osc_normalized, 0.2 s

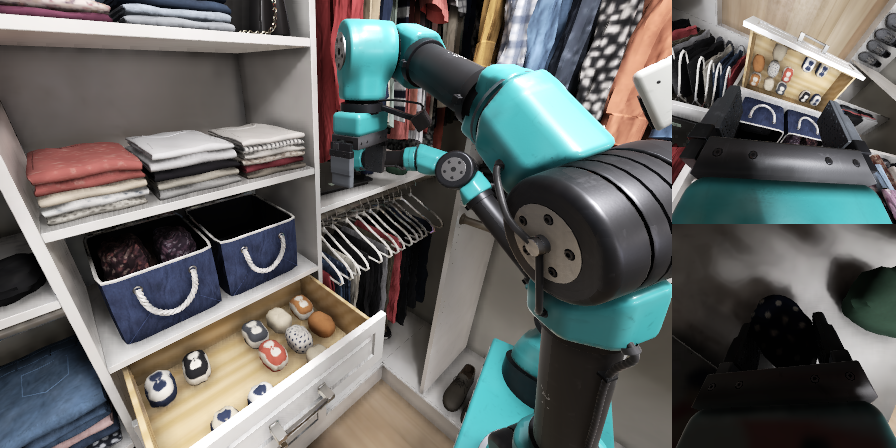R 795 -481 1217, 21 -74 -64, -91 -38 14, 64. L 417 165 1410, 0 0 -100, 0 100 0, 94. Camera 132 618 1572, 53 -72 -45, -80 -60 0

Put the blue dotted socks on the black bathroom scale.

[0.000, 0.000, 0.000, 0.001, 0.001, 0.000, -0.32, 0.000, 0.000, 0.000, 0.000, 0.000, 0.000, -1.00]
